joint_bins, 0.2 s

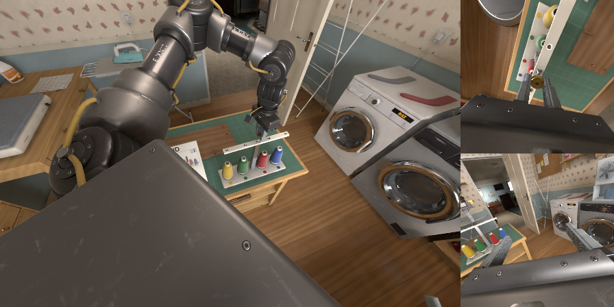R joints -36 26 40 136 -41 6 -132, 371 -360 1104, 88 47 -7, 47 -88 0, 110. L joints 108 33 -117 108 -70 9 143, 507 252 1078, 0 0 -100, 34 94 1, 23. Torso joints 861. Base. Head 43 54. Camera 104 49 1547, 43 40 -81, 68 -73 0

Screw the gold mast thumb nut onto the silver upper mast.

128 128 128 128 128 128 128 255 127 129 128 130 129 126 129 29 128 128 128 128 128 128
